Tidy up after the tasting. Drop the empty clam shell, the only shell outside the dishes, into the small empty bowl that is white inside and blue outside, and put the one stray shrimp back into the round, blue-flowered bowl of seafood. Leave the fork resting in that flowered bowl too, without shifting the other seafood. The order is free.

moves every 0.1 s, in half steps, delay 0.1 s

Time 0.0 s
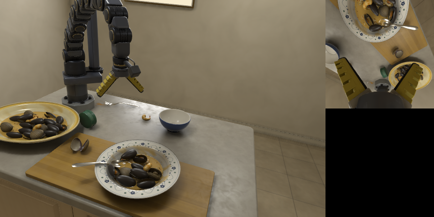C527 R472571408500600500410500456088e445508446

hold
R489512503500504500500
R472530507500512500497
R455546510500518500500
R441560517500524500497
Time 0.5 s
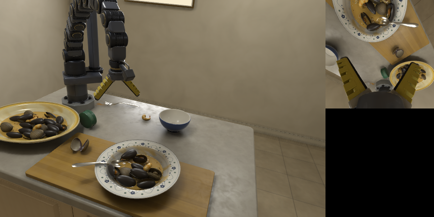C527 R467577409500600500407500463085e442508446

R436566520500526500500
R434570518500526500500
R433570517500526500500
R434568518500526500495
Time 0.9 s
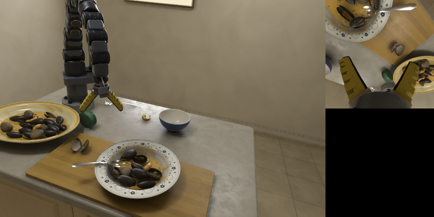C527 R452592413500600500402500482083e435511446

R436568517500528500500
R436568517500528500497
R434568518500526500500
R436566517500526500500
